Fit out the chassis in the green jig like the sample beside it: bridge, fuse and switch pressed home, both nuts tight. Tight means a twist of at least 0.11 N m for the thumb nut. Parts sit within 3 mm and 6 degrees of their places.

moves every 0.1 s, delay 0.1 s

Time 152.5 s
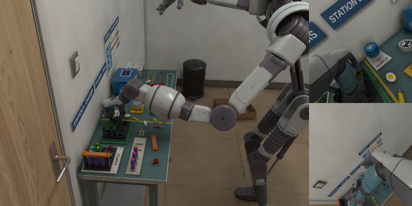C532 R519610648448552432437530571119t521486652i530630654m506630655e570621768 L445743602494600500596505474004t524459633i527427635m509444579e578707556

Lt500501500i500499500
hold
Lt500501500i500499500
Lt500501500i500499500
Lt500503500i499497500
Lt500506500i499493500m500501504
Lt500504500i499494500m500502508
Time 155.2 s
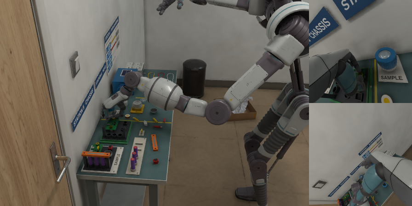C532 R519610648448552432437530571119t521486652i530630654m506630655e570621768 L446743602500600498595500531003t524460633i527428635m509446591e575708565

L499501501501550500500
L499501501501548500500m500499498
L499501501502546499500
L500502501502545499500m500500499
L500502501502545499500m500500499
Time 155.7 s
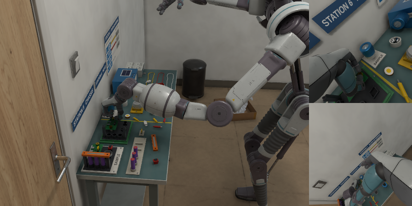C532 R519610648448552432437530571119t521486652i530630654m506630655e570621768 L445743603499600497585499448002t524459633i527428635m509446587e572699550

L500502501501545499500
L500501501501538499500t500499500i500503499
L500501500501522499500t500499500i500501500
L500501500500501499500t500501500i500499500m500500501
L501500499500478500500t500501500
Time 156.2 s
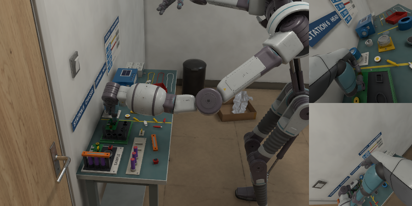C532 R519610648448552432437530572119t521486652i530630654m506630655e570621767 L445743603499600499538500407002t524459633i527428635m509446586e560686555

L501499498500463500500t500502500i500498500e528529484
L501498498501457501500e532536493
L500498499501455501500t500504500i499496500
L501499500500454501500t500506500i499491499m500500502
L501499500500453501500t500504501i499493500m500500504
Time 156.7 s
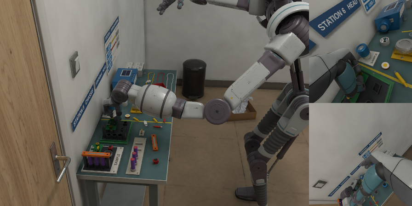C532 R520610648448552432437530571119t521486652i530630654m506630655e570621768 L445742602500600499580499440007t524462633i527425635m509446587e571699552

L501499500500451501500t500498500i500502500m500500505
L501501500499448501500t500496500i500504500
L501500501499445501500t500495500i500505500
L502500501498446501500i500505500
L502500501498451501500e487496538
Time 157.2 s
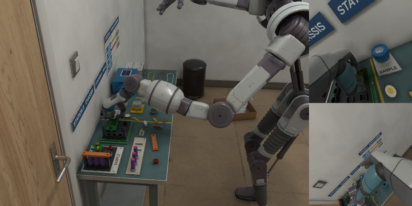C532 R519610648448552432437530571119t521486652i530630654m506630655e570621767 L446743602501600501598499522008t524462633i526423635m509446592e576709565

L501499501498467501500t500499500i500505500
L500499499498485501500t500497500i500500499
L500501500499508500500t500497500i500499500
L499500500499528500500t500496500
L498500498499544500500t501500499i501504499
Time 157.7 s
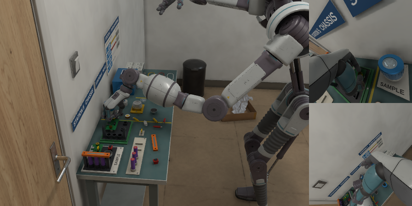C532 R519610648448552432437530571119t521486652i530630654m506630655e570621768 L447743603500600500579500561003t524458633i527425635m509446592e573708575

L498500499500552500500t501499499i501505498m500500497
L498501499501554500500t500499499i501506498m500500496
L498501500502551500500
L499501500502548500500m500500497
L499501500502546499500t500497499
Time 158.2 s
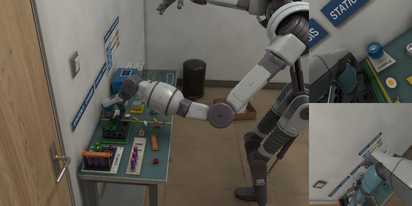C532 R519610648448552432437530571119t521486652i530630654m506630655e570621768 L446743603500600497598500482002t525459633i527427635m509445589e575704555

L499501501501545499500m500500498
L499501501501545499500
L499501501501545499500t500496498m500500498
L499501501502541499500t500497499
L499501501501526500500t500499500i500501500m499500500
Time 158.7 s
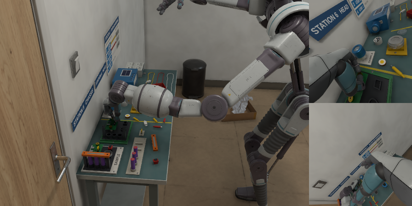C532 R520610648448552432437530571119t521486652i530630654m506630655e570621768 L445743603499600498556498417002t524459633i527427635m509445586e565691552

L500501501501508500500t500501500i500499500m500500501
L500500499500485499500
L500498498500467499500t500501500i500499500e524525486
L501498499500457500500t500502500i500499500e532536493
L501499500501454501500t500504500i499496500
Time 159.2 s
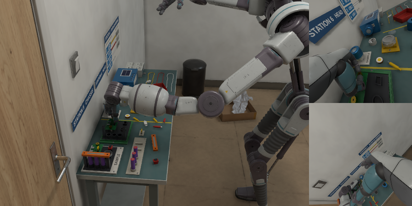C532 R519610648448552432437530571119t521486652i530630654m506630655e570621768 L445743603500600498555498417004t524460633i527426635m509445586e564691553

L501499500500453502500t500506500i499492500m500500502e527531506
L501499499500452502500m500500504
L501499500500452501500t500499501i500501500m499500506
L501500499500449501500t500496501i500505500
L501500501499446501500m500500503
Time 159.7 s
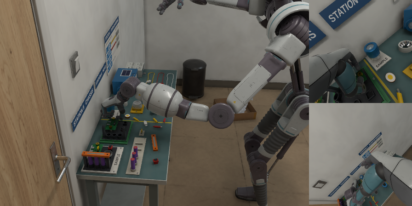C532 R519610648448552432437530571119t521486652i530630654m506630655e570621768 L446742602500600500598500482013t524465633i526419635m509446590e576706557

L502501501498446501500t500496500i501505500
L501499502498450501500i500502500e487496539
L501499501498463501500i500499500e485490523
L500499499498481500500t500497500
L500500499498504500500t500496500i500499500
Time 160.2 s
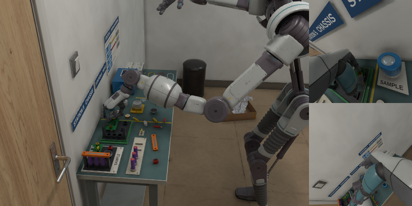C532 R519610648448552432437530571119t521486652i530630654m506630655e570620768 L447743603499600500579500561004t524460634i526424636m509446593e574708575

L499500500499525500500t500501500i500501500e508505481
L498501499500541500500t500499499i500503499m500500499
L498500499500551500500t501499498i501504498m500500497
L498500499500554500500t501497498i501504498m500501496
L498500500501552500500m500500496
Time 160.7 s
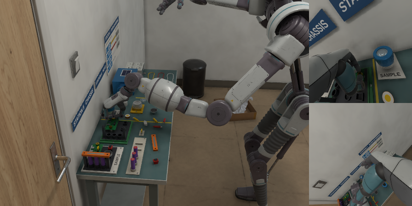C532 R520610648448552432437530571119t521486652i530630654m506630655e570621768 L446743603500600498598501521002t524458633i527425635m509446592e576708565

L498501500502548499500t499497499m500500496
L499501500502546499500
L499501500502546499500t499496498i500504499m500500497
L498501500502546499500t500495498m500500497
L498501501501545499500
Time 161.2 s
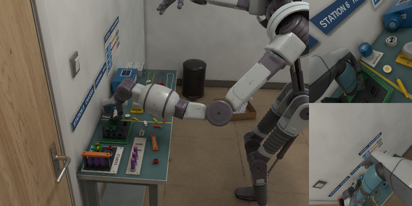C532 R520610648448552432437530571119t521486652i530630654m506630655e570621768 L446743603500600497581499441002t524458633i527425634m509446586e571698551

L499501501501543500500t501494498i501505498m500499497
L499501501501530500500
L499501501501514499500t501493497i501506498m500499497
hold
Lt500492497i501507497m500500498
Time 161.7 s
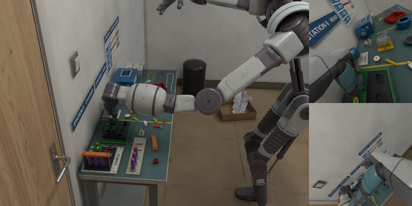C532 R519610648448552432437530571119t521486652i530630654m506630655e570621767 L445743603499600499536499407003t525458633i527426635m509445582e560687556

hold
Lt500495498i501504498
Lt500499500i500501500m500500501
L499501500500493500500t500501500i500499500
L499499500500477500500
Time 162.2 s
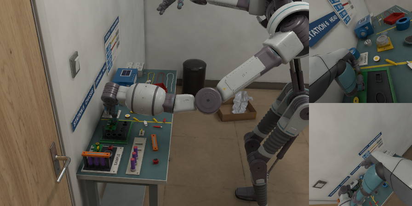C532 R520610648448552432437530571119t521486652i530630654m506630655e570621768 L445743603499600499535499406003t524458633i527426635m509445580e560687556

L500499500500463500500t500501500i500498500e529530487
L501498499501456501500t500502500i500498500e533537496
L501498499501454501500t500504500i499495500m500500501
L501499499500453501500t500505500i499494500m500501506
L501499500499452501500t500504500m500501508
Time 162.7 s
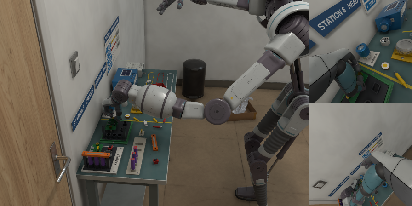C532 R519610648448552432437530571119t521486652i530630654m506630655e570620768 L445743603500600499576499435006t525460633i527424635m509445581e571699554

L501500500499451502500t500497500i500502500m500501510e515525527
L501500501499448502500i501504500
L502502501499445501500i501504500
L501500502499447501500t500497500i501504500e492502542
L501499501498453501500i500504500
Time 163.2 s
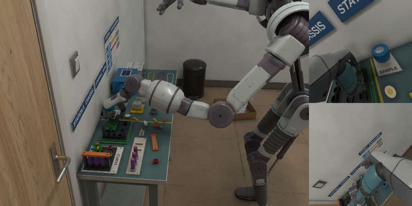C532 R519610648448552432437530571119t521486652i530630654m506630655e570621767 L446743602500600500597500524006t524460633i527422635m509446593e577710568

L500498500498469501500i499499500
L501500501t500502500i499500500
L500501499498510500500t500499499i500503499m500500499
L499500499499530500500t500497499i501505499m500500496
L498500498500545499500t500497499
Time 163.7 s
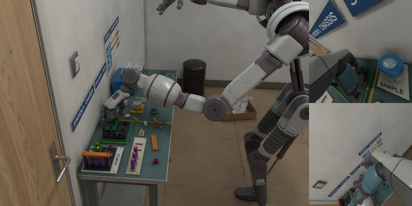C532 R519610648448552432437530571119t521486652i530630654m506630655e570621768 L447743603499600500577501564004t524460633i526424635m509446593e574709577

L498501500500553499500m500500496e506494449
L498501500501555500500t500498499m500500497
L499501500502552500500
L499501501502549500500i500503499
L499501501502547500500
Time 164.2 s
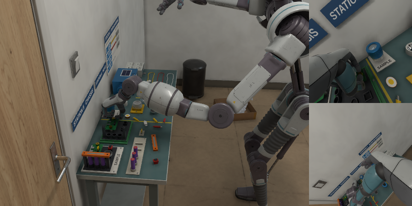C532 R520610648448552432437530571119t521486652i530630654m506630655e570621768 L446743602500600497598500480002t524458632i527427635m509446587e575705556

L499501501502546499500
L499501501501545499500
L499501501501545499500
L499501502501539499500t500498500i500502500
L500501501501523499500t500499500i500501500
